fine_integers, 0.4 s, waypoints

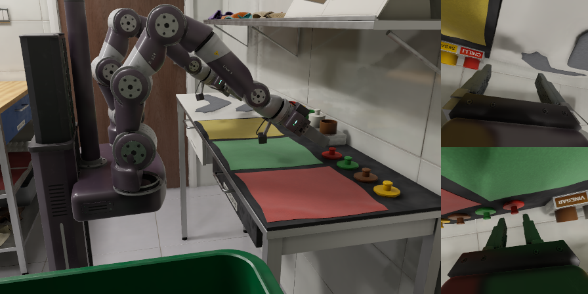R 545 -270 906, 82 -13 -56, 16 99 0, 36. L 483 281 934, 80 17 -58, -21 98 0, 94. Base. Camera 1 -1149 1208, 27 91 -31, 96 -29 0
54500,-26999,90622,1737,21649,-903,3590,48278,28146,93428,-2317,21766,1169,9400,0,0,0

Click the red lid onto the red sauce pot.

58117,-27502,88037,1643,21671,-979,3590,48291,28161,93408,-2322,21768,1165,9400,-4,-1,0
